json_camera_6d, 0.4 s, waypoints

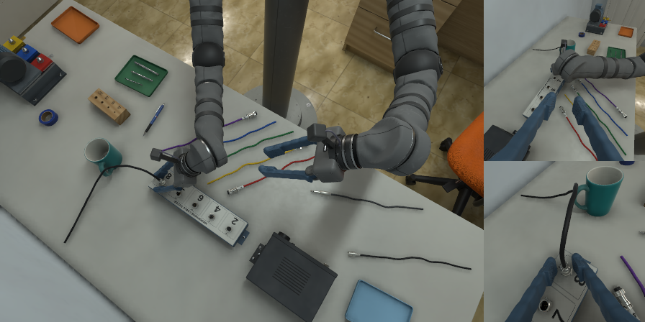R -245 63 878, -66 33 67, -11 -93 34, 27. L 61 1 639, -76 10 64, 26 -86 44, 30. Camera 897, -5 -34 -94
{"right": {"position": [-0.245, 0.063, 0.878], "rotation": [-0.741, -0.155, -0.653, -0.108, -0.933, 0.344], "gripper": 0.027}, "left": {"position": [0.061, 0.001, 0.639], "rotation": [-0.594, -0.503, -0.628, 0.262, -0.859, 0.440], "gripper": 0.030}}

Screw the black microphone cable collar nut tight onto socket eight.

{"right": {"position": [-0.244, 0.064, 0.878], "rotation": [-0.426, 0.330, -0.842, -0.835, -0.501, 0.226], "gripper": 0.027}, "left": {"position": [0.060, 0.001, 0.640], "rotation": [-0.594, -0.503, -0.628, 0.263, -0.859, 0.440], "gripper": 0.030}}
